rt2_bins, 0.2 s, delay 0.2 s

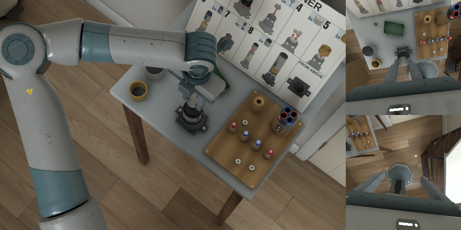R 399 -20 330, 0 0 -100, 0 -100 0, 128. L 459 474 145, 0 0 -100, 34 -94 0, 33. Camera 202 125 1253, 16 29 -94, 87 -50 -1

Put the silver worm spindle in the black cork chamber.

0 128 128 128 128 128 128 0 128 127 119 128 128 128 213
